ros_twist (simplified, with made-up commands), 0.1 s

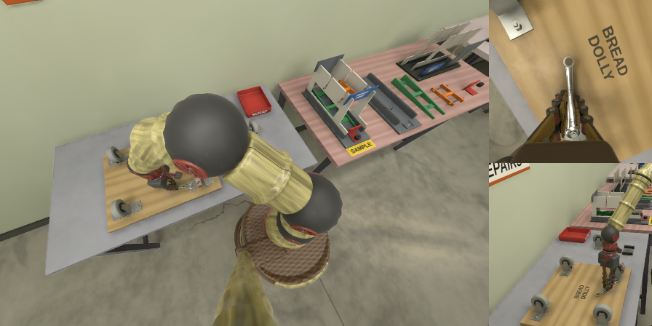R 358 436 51, 5 3 -100, 95 -30 4, 13. Camera 34 179 805, 40 -13 -91, -29 -96 0

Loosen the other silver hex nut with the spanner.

twist: {linear: {x: -0.064, y: 0.005, z: -0.003}, angular: {x: -0.03, y: 0.01, z: 0.76}}
gripper: {position: 0.000}
